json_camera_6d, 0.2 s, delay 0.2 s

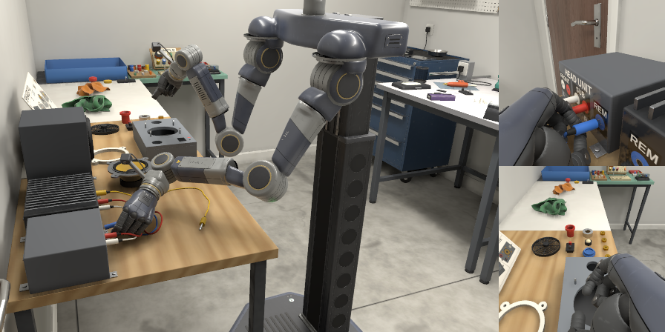R -335 -239 1601, -60 76 27, -7 -38 92, 12, tips 18 28 107, 17 66 108, 6 44 74, -10 40 66, -21 39 60. L -338 173 1130, -58 81 -6, -20 -7 98, 0, tips 16 -43 105, 19 -50 108, 6 -45 61, -10 -43 56, -22 -42 51. Base. Camera 613, 3 -93 -38
{"right": {"position": [-0.335, -0.239, 1.601], "rotation": [-0.799, -0.531, -0.282, -0.071, -0.381, 0.922], "gripper": 0.012, "thumb": [0.018, 0.028, 0.107], "index": [0.017, 0.066, 0.108], "middle": [0.006, 0.044, 0.074], "ring": [-0.010, 0.040, 0.066], "little": [-0.021, 0.039, 0.060]}, "left": {"position": [-0.338, 0.173, 1.130], "rotation": [-0.787, -0.582, -0.206, -0.202, -0.073, 0.977], "gripper": 0.000, "thumb": [0.016, -0.043, 0.105], "index": [0.019, -0.050, 0.108], "middle": [0.006, -0.045, 0.061], "ring": [-0.010, -0.043, 0.056], "little": [-0.022, -0.042, 0.051]}, "base": [0.000, 0.000, 0.000]}

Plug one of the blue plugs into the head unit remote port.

{"right": {"position": [-0.335, -0.239, 1.601], "rotation": [-0.799, -0.530, -0.282, -0.071, -0.382, 0.921], "gripper": 0.013, "thumb": [0.018, 0.028, 0.106], "index": [0.017, 0.066, 0.108], "middle": [0.006, 0.044, 0.074], "ring": [-0.010, 0.040, 0.066], "little": [-0.021, 0.039, 0.059]}, "left": {"position": [-0.341, 0.179, 1.127], "rotation": [-0.772, -0.616, -0.158, -0.165, -0.046, 0.985], "gripper": 0.000, "thumb": [0.023, -0.068, 0.084], "index": [0.027, -0.024, 0.083], "middle": [0.007, -0.045, 0.063], "ring": [-0.010, -0.042, 0.056], "little": [-0.021, -0.041, 0.052]}, "base": [0.000, 0.000, 0.000]}
